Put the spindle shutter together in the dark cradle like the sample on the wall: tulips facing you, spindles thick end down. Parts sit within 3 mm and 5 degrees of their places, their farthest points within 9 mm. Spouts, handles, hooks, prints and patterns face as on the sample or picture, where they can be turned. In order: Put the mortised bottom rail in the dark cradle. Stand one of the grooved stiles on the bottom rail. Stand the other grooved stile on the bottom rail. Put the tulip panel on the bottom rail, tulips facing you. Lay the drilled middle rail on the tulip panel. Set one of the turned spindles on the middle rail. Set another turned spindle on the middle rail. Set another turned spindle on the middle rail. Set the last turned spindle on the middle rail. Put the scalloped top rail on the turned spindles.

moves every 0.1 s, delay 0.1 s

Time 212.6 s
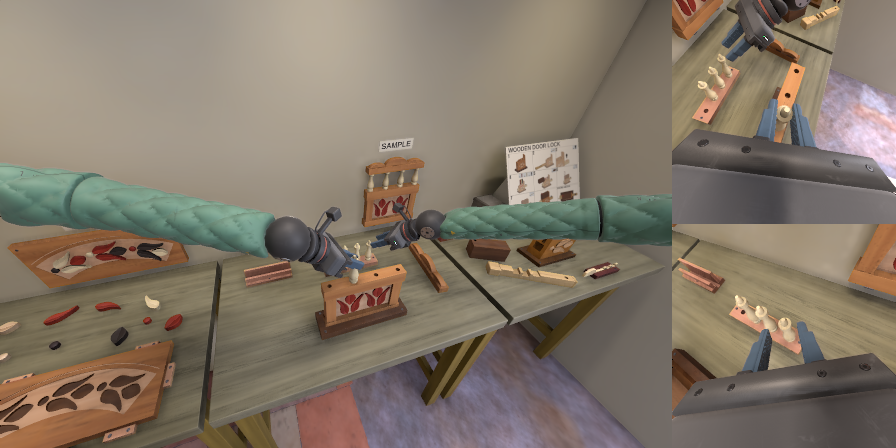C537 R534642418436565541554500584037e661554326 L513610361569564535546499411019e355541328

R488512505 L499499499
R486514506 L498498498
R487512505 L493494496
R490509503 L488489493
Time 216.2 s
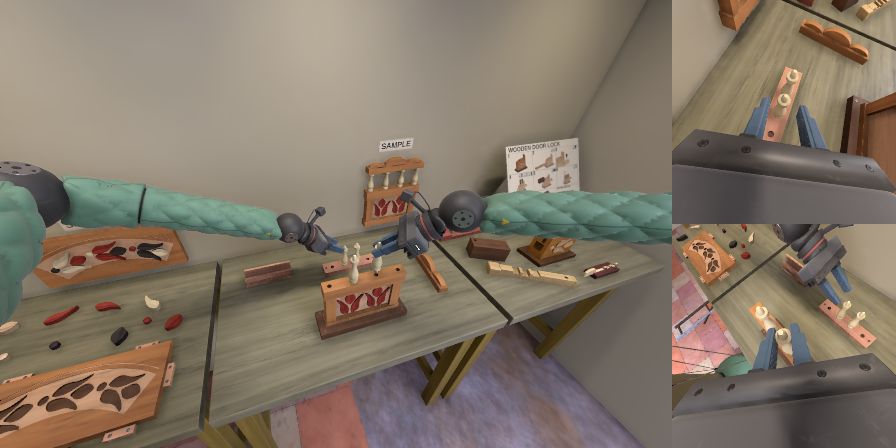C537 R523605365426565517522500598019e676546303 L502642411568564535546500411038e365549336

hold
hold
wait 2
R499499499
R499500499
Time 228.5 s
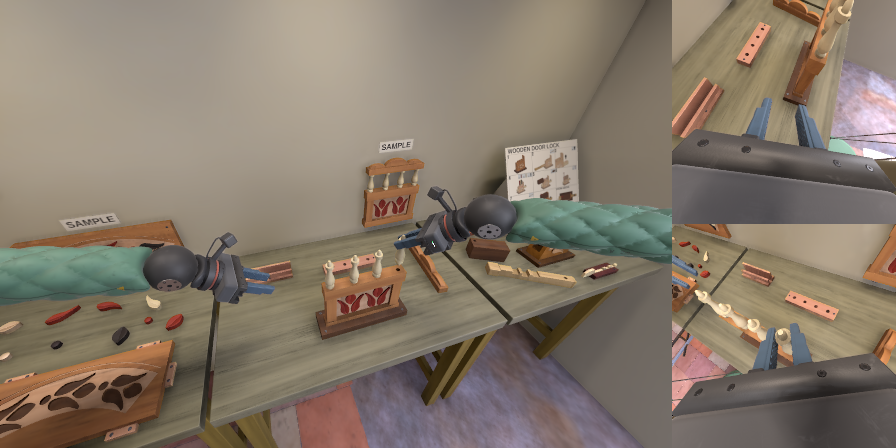C536 R540604372436565541554499584018e684550290 L457621353569563536546501411035e314545276

R499503499
hold
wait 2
R500499498
R501500499500500501500
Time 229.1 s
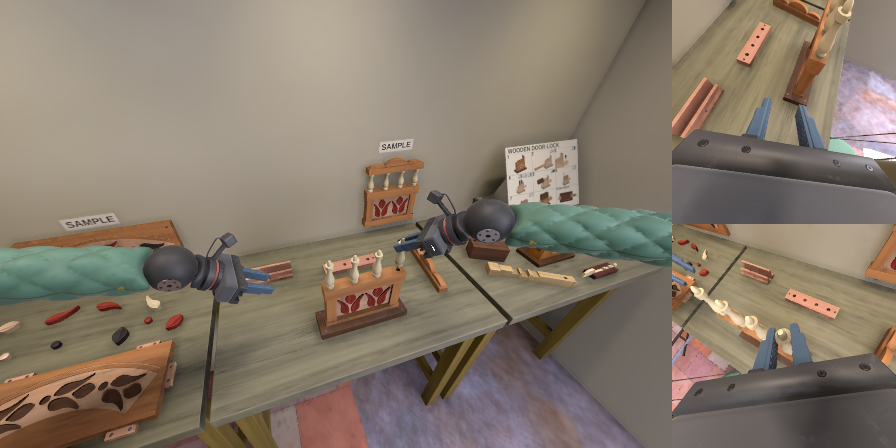C536 R540605372436565541554500584018e684551290 L457621353569563536546501411035e315545276

R501502499500500502500
R500503499
R500504499
R499504499
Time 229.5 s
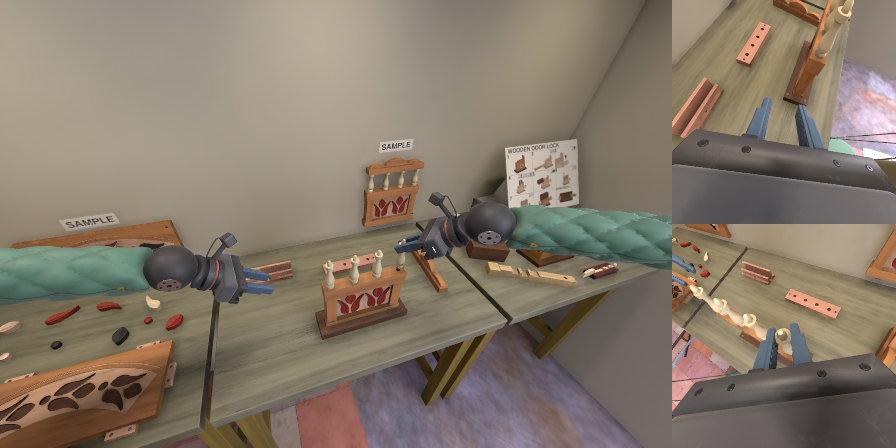C536 R540606372435564541554501584018e685552289 L457621353569563536546501411035e314545276

R499505499
R499505499
R500504499
R500506499
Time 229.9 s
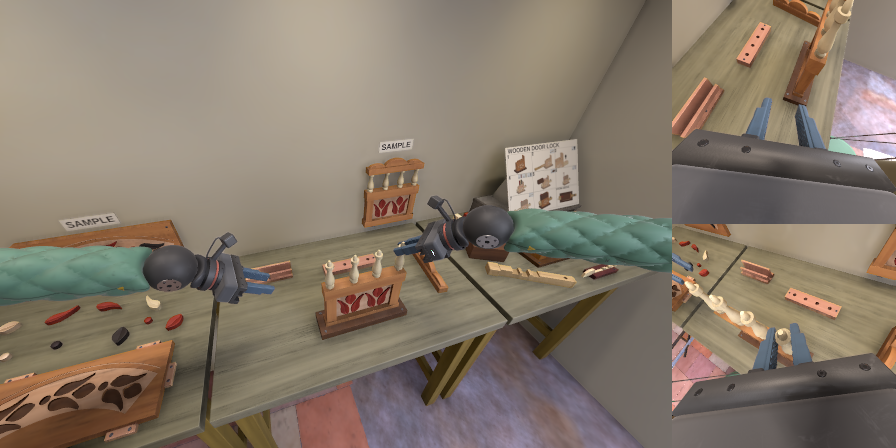C536 R540609372435564541554501584018e685552289 L457621353569563536546501411035e315545276

R499507499499500500500
R499508499
R499508499
R499508499
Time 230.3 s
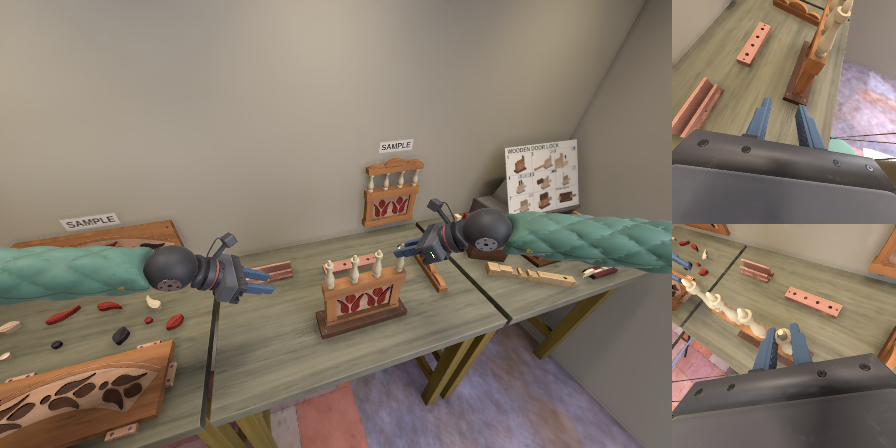C536 R540611372435564541554501584018e684553290 L457621353569563536546501411035e315545277

R499506499
R499499499
hold
R499499499
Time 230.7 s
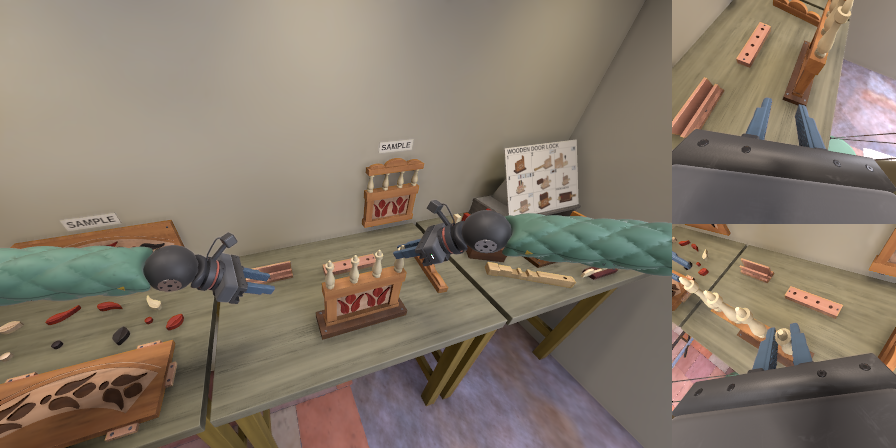C536 R540611373435564541554501584019e685553290 L457621353569563536546501411035e315545277

hold
hold
hold
R499499498500500500516
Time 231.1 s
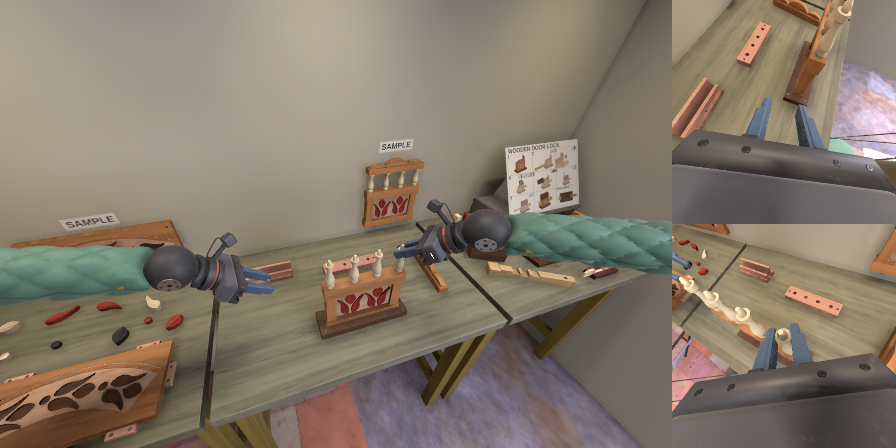C536 R540611372435564541554501584019e684553289 L457620353569563536546501411035e314545276

hold
hold
hold
R502497498
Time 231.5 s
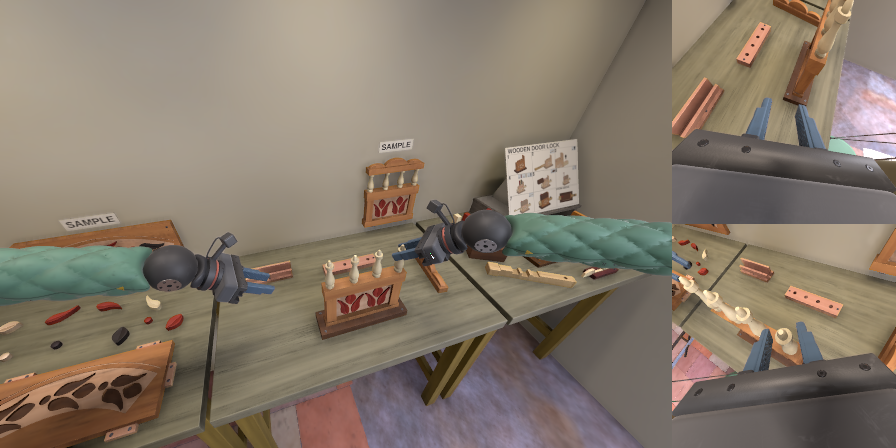C536 R540611372435564541554501584035e684553289 L457621353569563536546501411035e314545276

R506493495
R512489492
R517487491500501499500
R519490494500502499500
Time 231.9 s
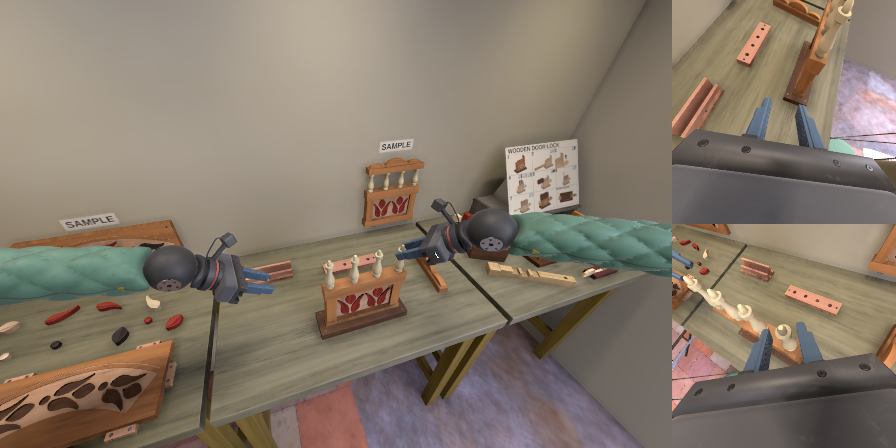C536 R543609370435564540554501584035e686553285 L458621353569563536546501411035e315545276

R520497501500503499500
R521504508500505499504
R524511516499509499500
R526517522499513498500
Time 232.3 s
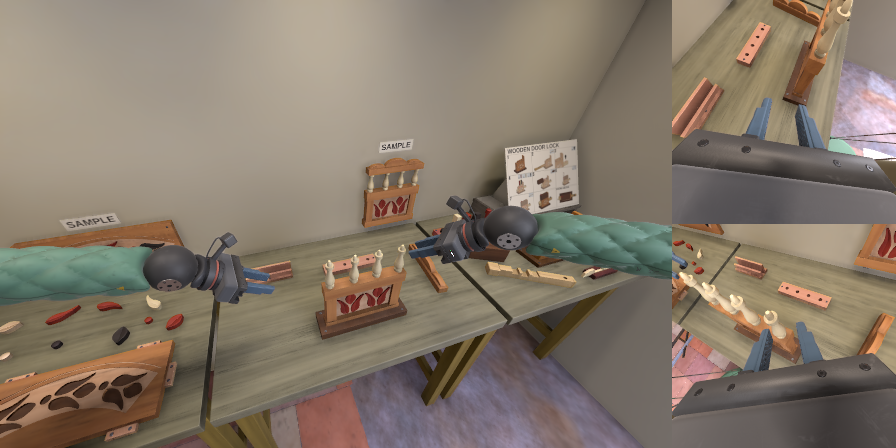C536 R551608371438565543558501582035e689555277 L457620353569563536546501411035e314545277

R528523528499515497500
R529527532499517496500
R529530534498518497500
R528531536498519498500e493500525
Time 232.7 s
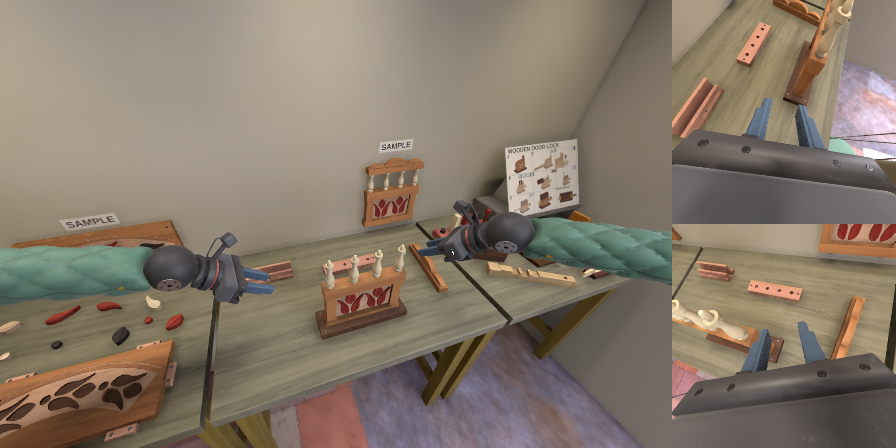C536 R563618383450568554573500568039e689556277 L457621353568563536546501411035e314545277

R528533536497519498500e490499529
R527534536497519497500
R526535534497519498500
R524535532497519498500
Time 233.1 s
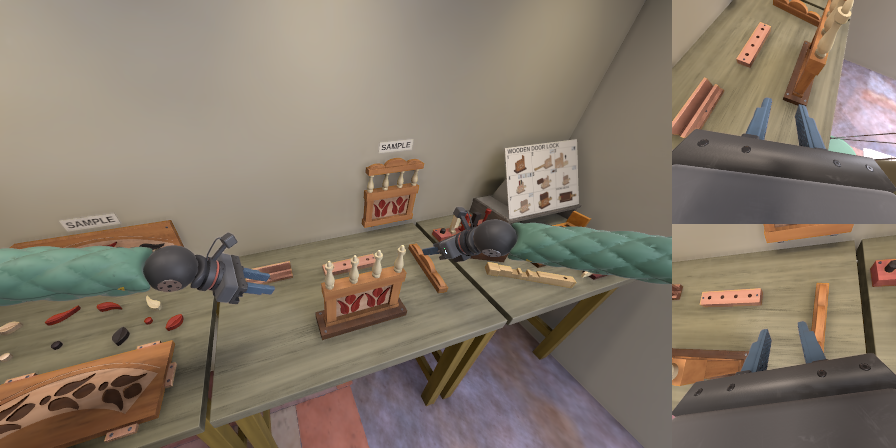C536 R576634400470572562590500544039e685557288 L457621353568563536546501411035e314545276

R521534529497518498500
R515531525498514499500e485505533
R509526518499509499500
R505517511500505499500
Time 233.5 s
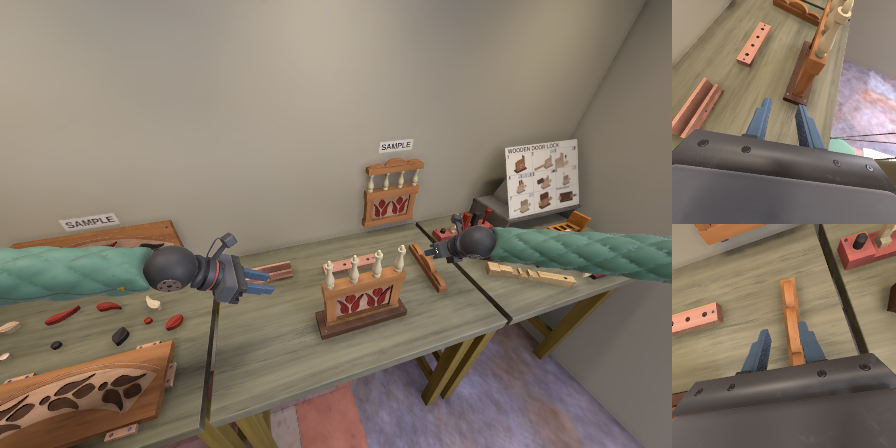C536 R584647410484575564597500524039e681559297 L457620353568563536546501411035e314545276

R502510504
R500506501
hold
hold
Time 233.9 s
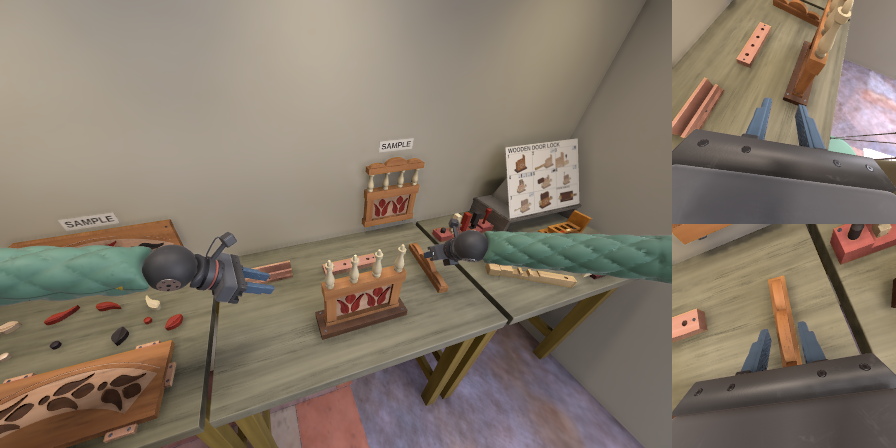C536 R586653414488575565598500519039e679560301 L457620352568563536546501411035e314545276

hold
R498505502
R497512505499500500500
R496516507
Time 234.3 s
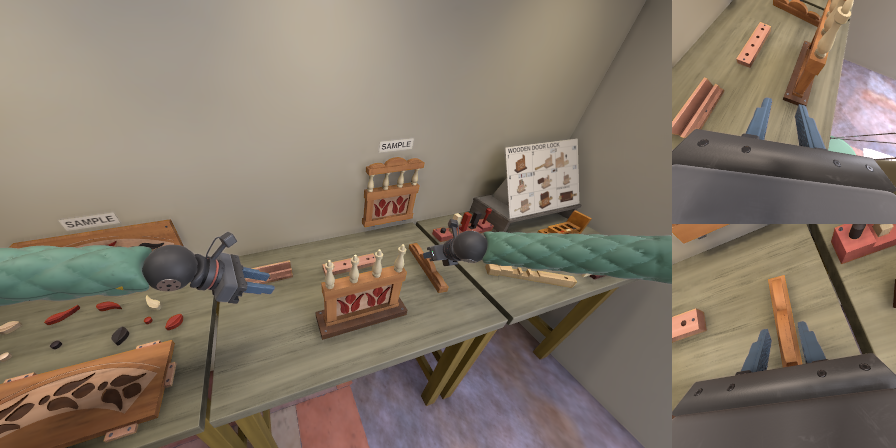C536 R585655415487575565598500520039e678561303 L457620353568563536546501411035e314545276

R497516507
R498513504
R499508501
R499502500
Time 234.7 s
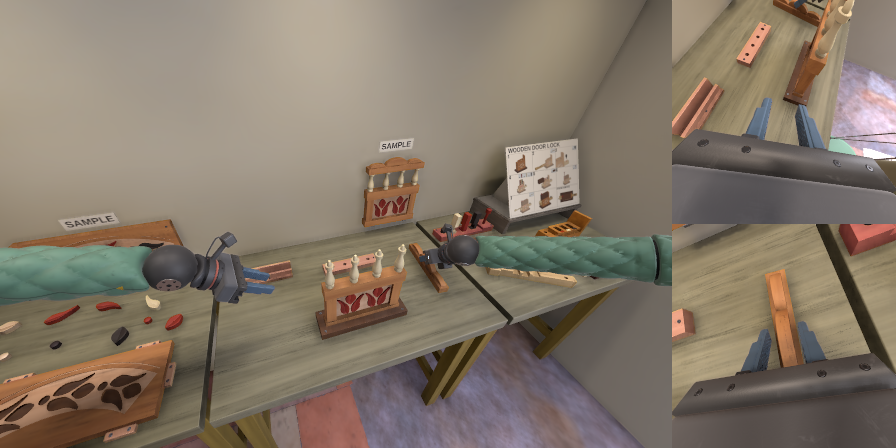C536 R585661417487576564598500519039e676563306 L457620352568563536546501411035e314545276

hold
hold
R499499499500500499461
hold
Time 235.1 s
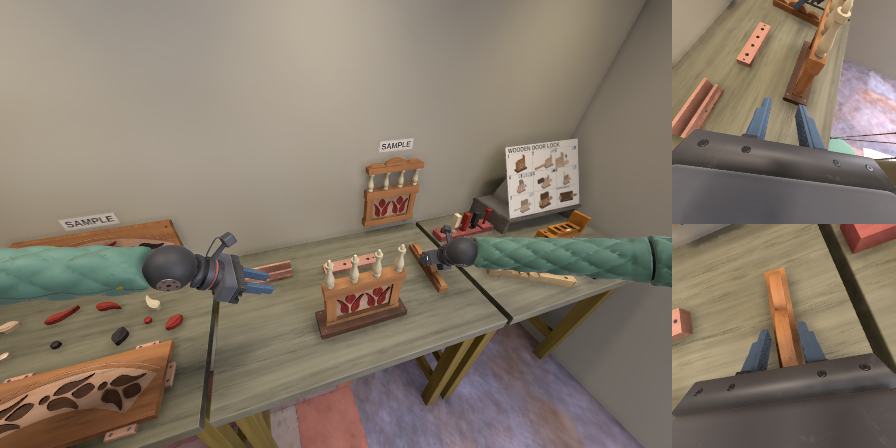C536 R584662418487576564598500519039e676564306 L457620352568563536546501411035e314545276

hold
R500498499
R500497499
R500490499
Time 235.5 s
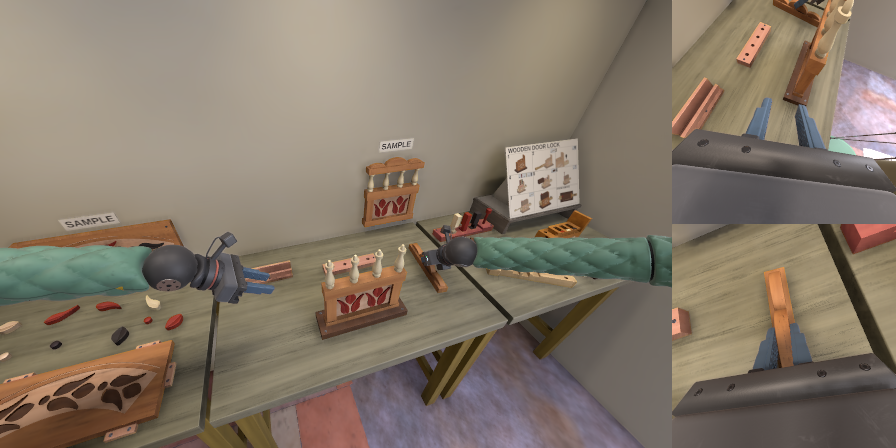C536 R584662418488576564598499519018e675564307 L457620352569563536546501411035e314545276

R499480498500499500500e499492502
R498467498500495500500e503487496
R496456497500491500500e505484492
R494451496500486501500e507482489
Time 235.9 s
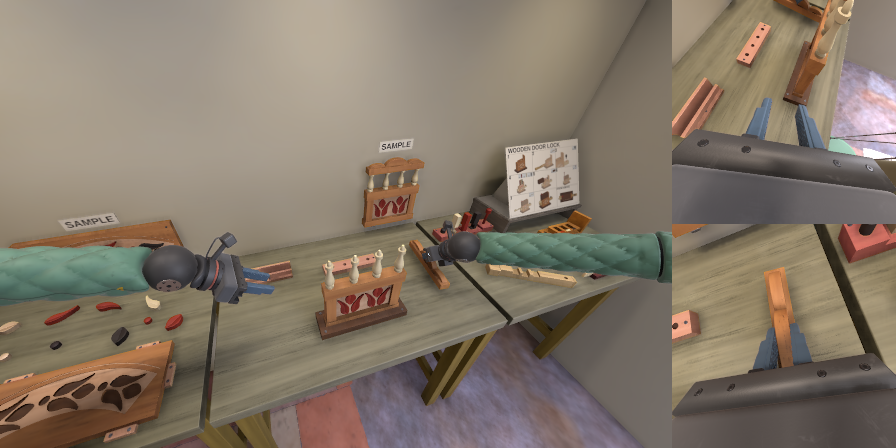C536 R584656417486576563597499522018e677561304 L457621352569563536546501411035e314545275

R492450495500482501500e506481489 Le502498505
R491449494500480501500e505484488
R489450493500480500500e505485490
R487450491500480500500e503487493
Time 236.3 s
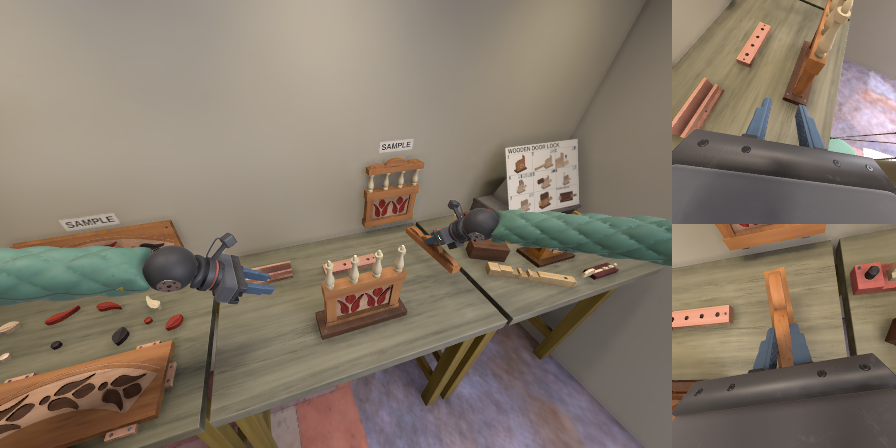C536 R581635416471576558589500545018e681553297 L457620352569563536546501411035e314545276

R485451489500480500500e500488498
R483454487500480500500
R481457486500481500500
R479462483500482501500
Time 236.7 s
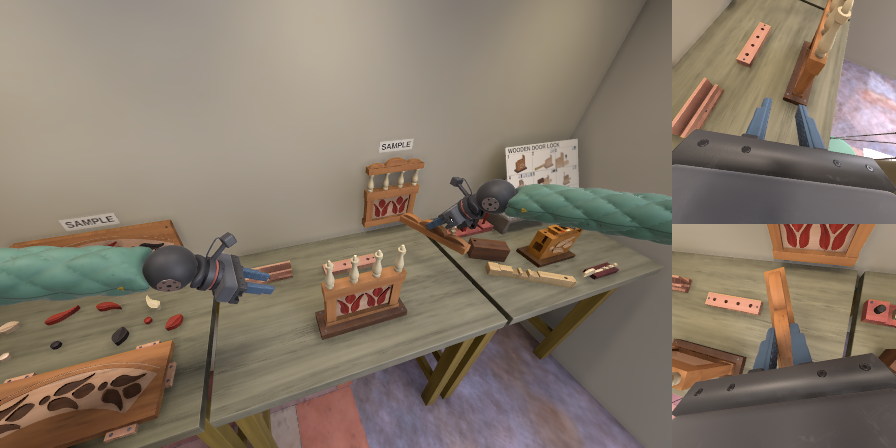C536 R576616412456576547573500568018e683549293 L457620352569563536546501411035e314545276

R476463481500482501500
R475469479500483500500
R473473478500484500500
R472478478500485500500e493492514
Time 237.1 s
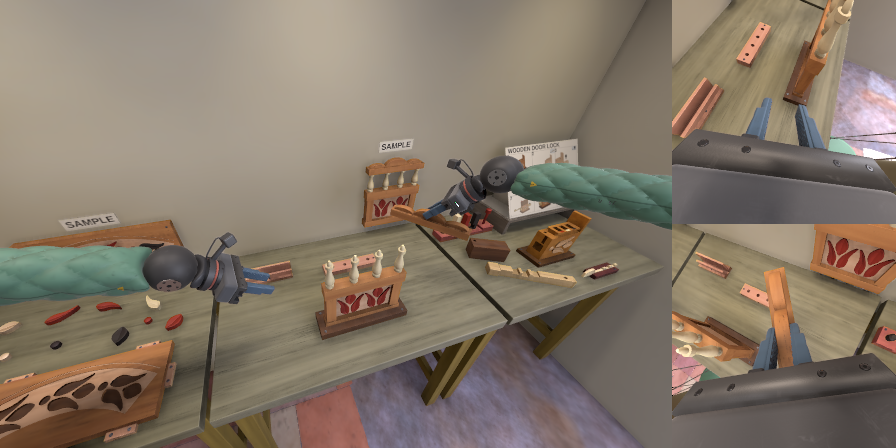C536 R567602404445576535553500585018e682547293 L457620353568563536546501411035e314545276

R470482476500484500500e492492516
R466484472500482500500e491491518
R463486469500481500500e489493521
R462485468500481500500e488494523
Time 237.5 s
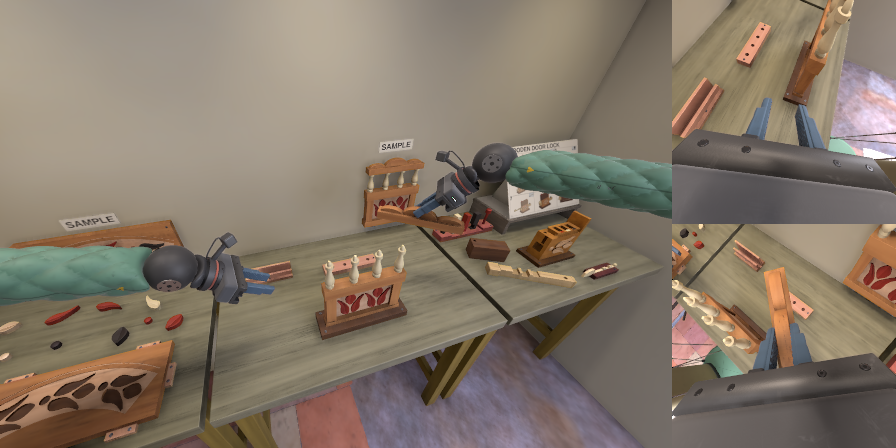C536 R554594394438576521532500595018e680544297 L457621353568563536546501411035e314545276

R461486467500480500500e487494525
R461487466500480501500e484492527
R461489466500480501500e481490529
R461489466500480500500e480492531
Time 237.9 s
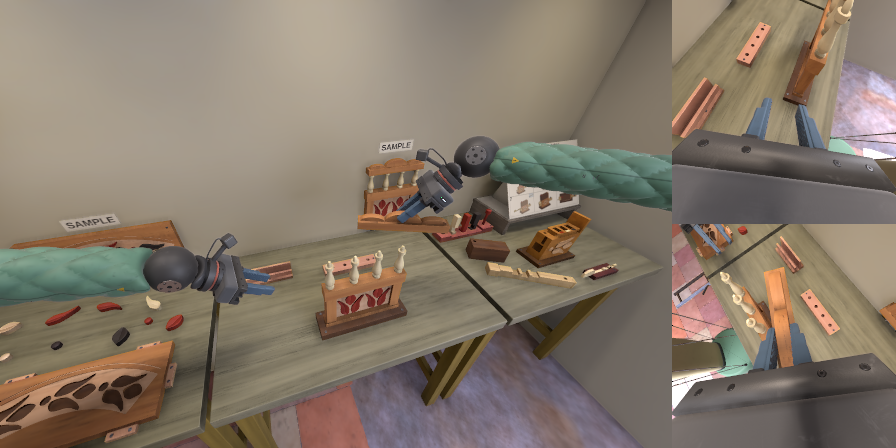C536 R536589379435576500500500600018e674541307 L457621352569563536546501411035e315545276

R462492468500481500500e479494532
R465497470500484500500e478496531
R470503473500488500500e480498527
R478509480500493500500e484500521
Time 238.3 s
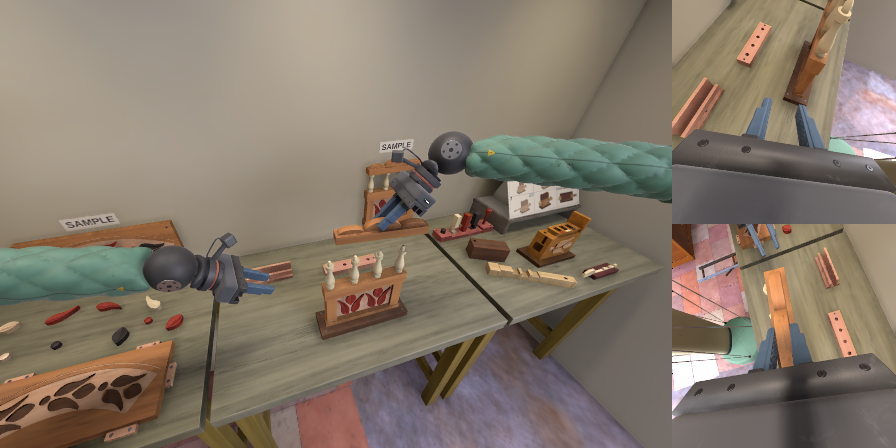C536 R523587368436576485477500597018e669538316 L458621352569563536546501411035e315545276

R486514488
R494513494
R499508497
R501503499500500500500
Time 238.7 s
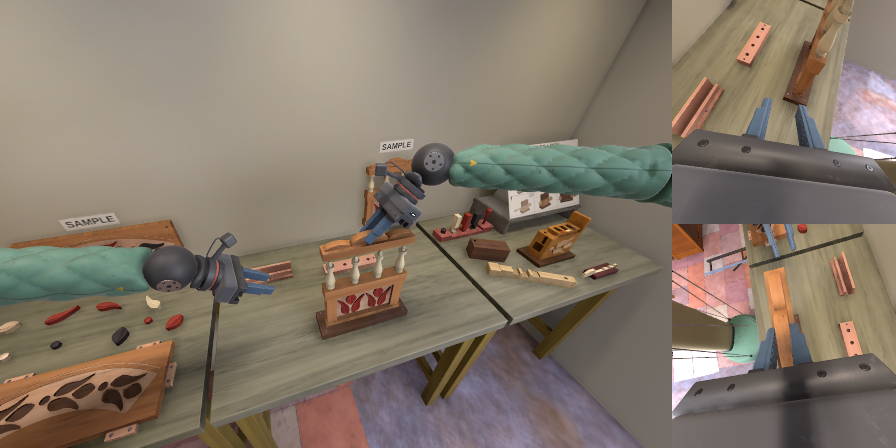C536 R516592362438576481471500596018e665539321 L458621352569563536546501411035e315545276

hold
hold
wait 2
R501499499
R502499499
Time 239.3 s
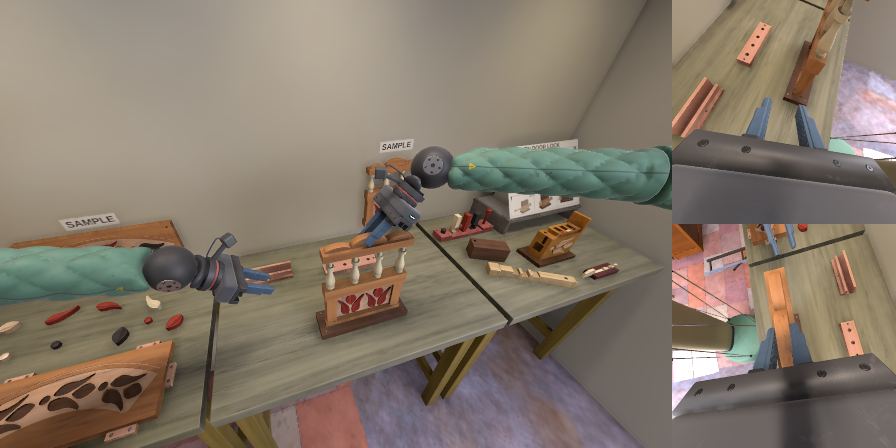C536 R516593362438576481471500596018e665539321 L458621352569563536546501411035e315545276

hold
hold
hold
R500499499
R500500498500499500500
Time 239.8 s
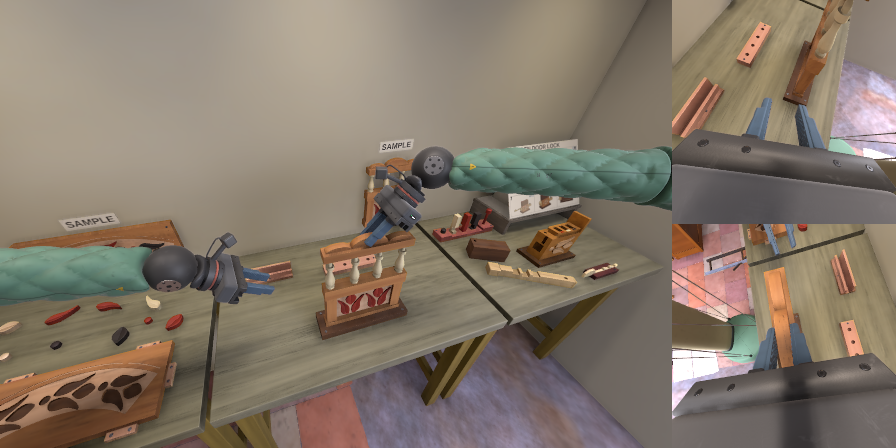C536 R516593363438576481471500596018e665539321 L458621352569563536546501411035e315545276

R500501498
R500503498
R501504498
R501505498
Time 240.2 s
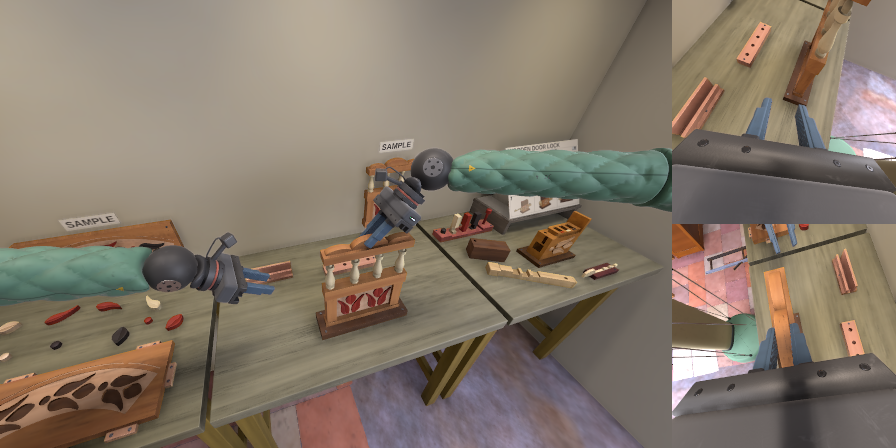C536 R517595362438576480470500595018e665540321 L458621352569563536546501411035e315545276

R500504499
R500504499
R500504499
R500504499
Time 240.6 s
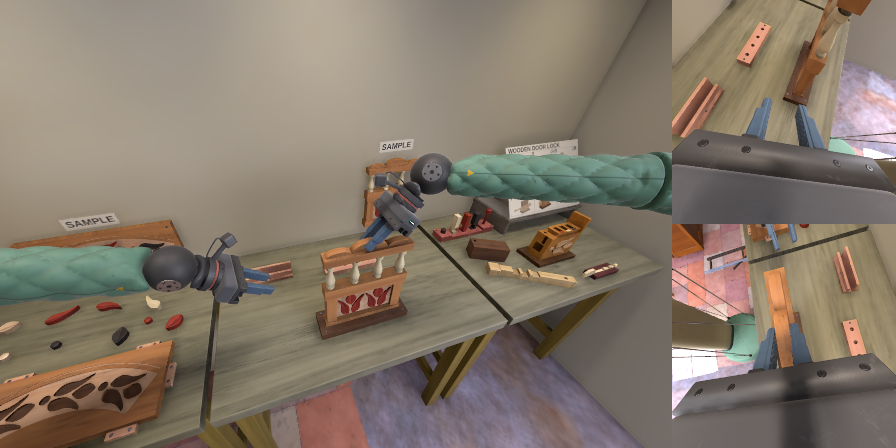C536 R517597362438576480470500595018e665541321 L458621352569563536546501411035e315545276

R500505499
R500506499
R501506499
R501505499
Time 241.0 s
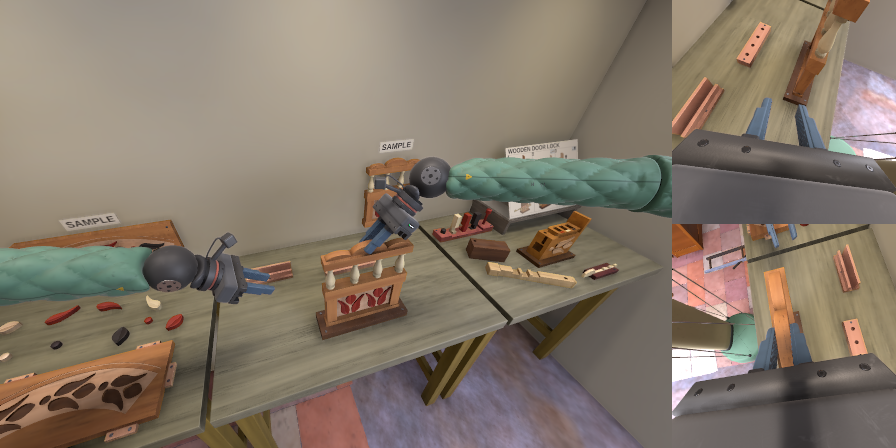C536 R516599362438576480470500595018e665542322 L458621352569563536546501411035e315545276

hold
R500499499
hold
hold
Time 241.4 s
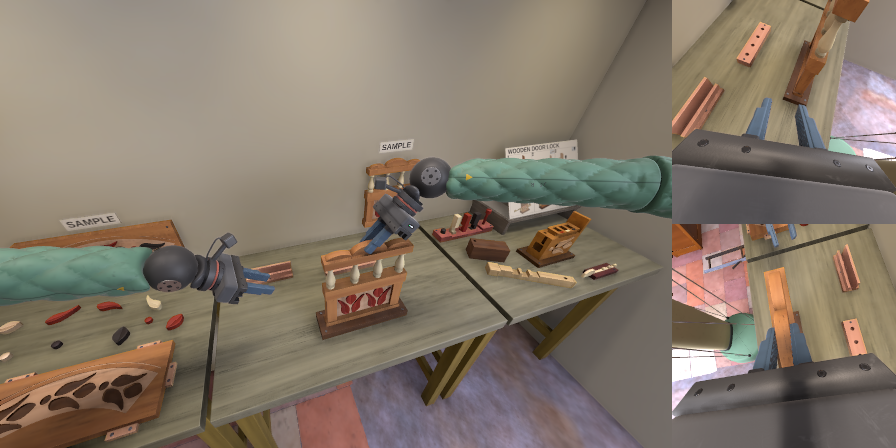C536 R517599363438576481470500595018e665542322 L458621353569563536546501411035e315545276

hold
hold
hold
R501499498501500501500
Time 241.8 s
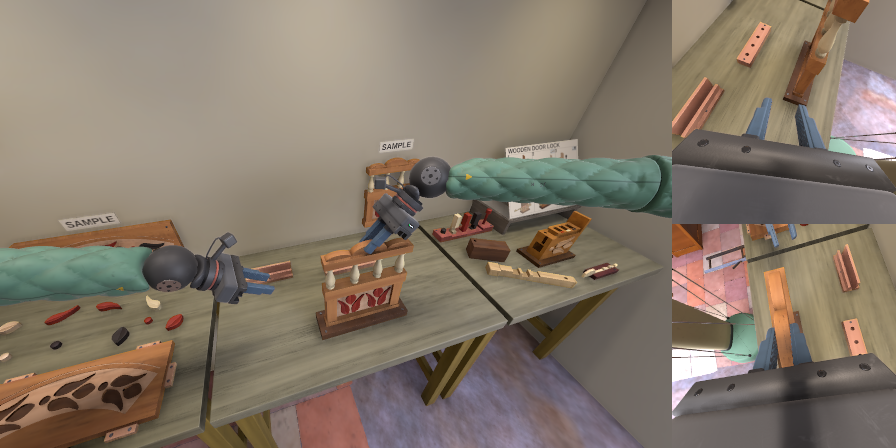C536 R516599362438576480470500595018e665542322 L458621352569563536546501411035e315545276

R501499497501499501515
hold
R500499498
hold
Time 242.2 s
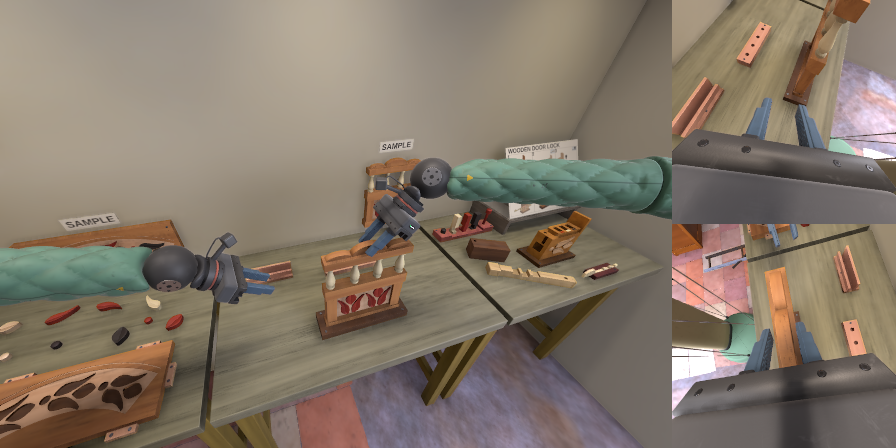C536 R517599362437576481469499595033e666542321 L458621352569563536546501411035e315545276

R500497499
R502492500
R505486502499501500500
R508481503
R512476503
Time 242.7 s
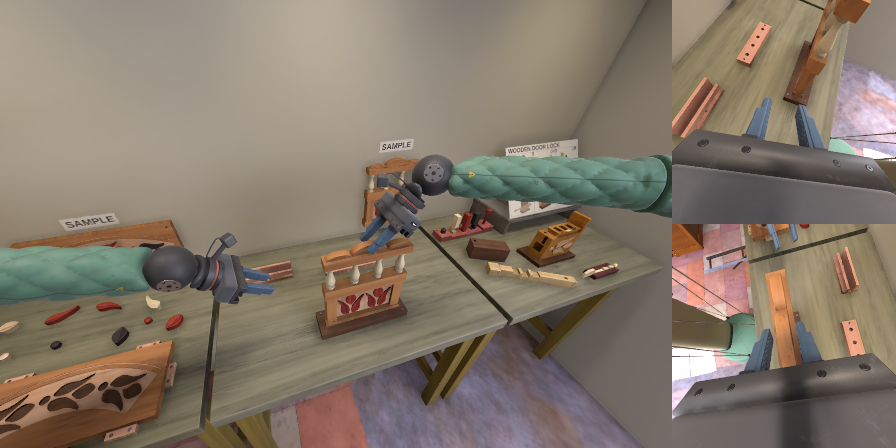C536 R518597362437575480470499595033e666542320 L458621352569563536546501411035e315545276

R518472504
R523470505500500500516e507493488
R526470507
R527469507
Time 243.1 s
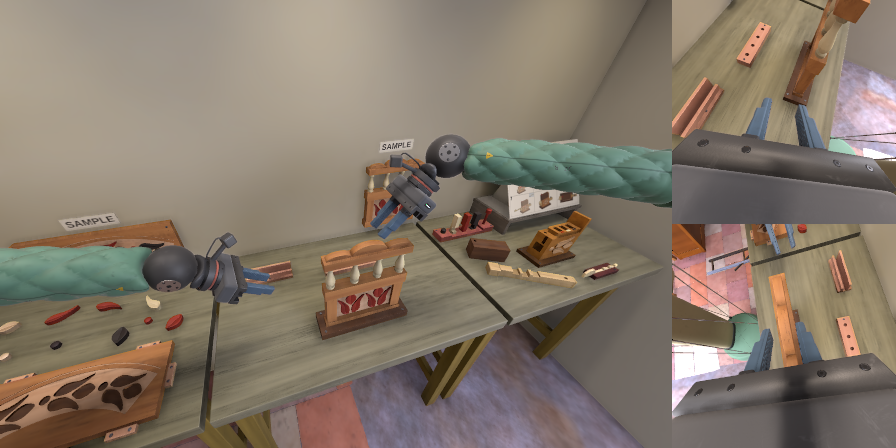C536 R525586365437575480470500595033e670540315 L458621352569563536546501411035e315545276

R522476506
R517481504
R510488502
R506492501
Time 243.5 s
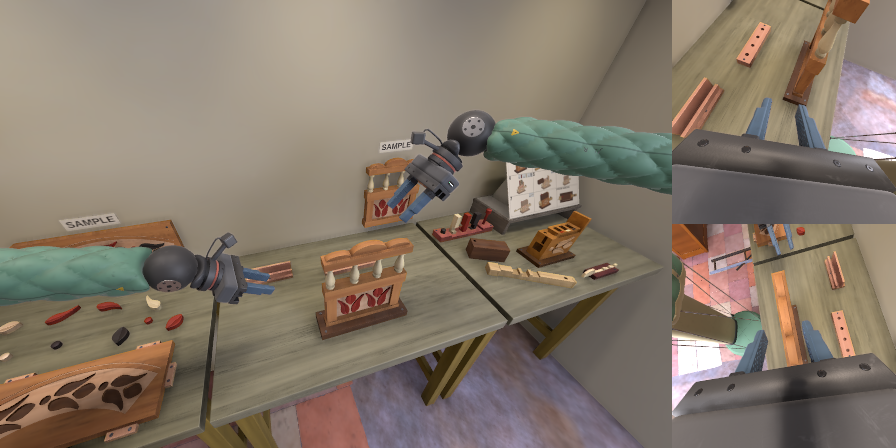C536 R534576368437575480470500595049e674539308 L457621352569563536546501411035e314545276

R502496500
hold
hold
hold
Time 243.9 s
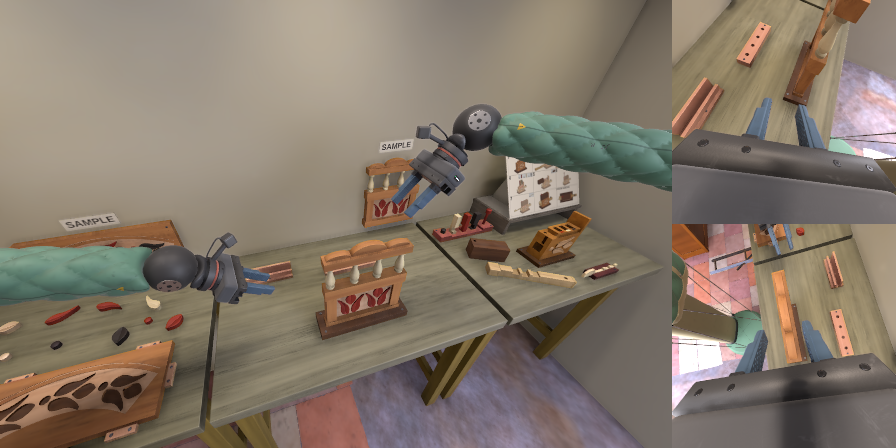C536 R536574368437575480470500595049e674539307 L458621352569563536546501411035e315545276

hold
R499499498
hold
hold
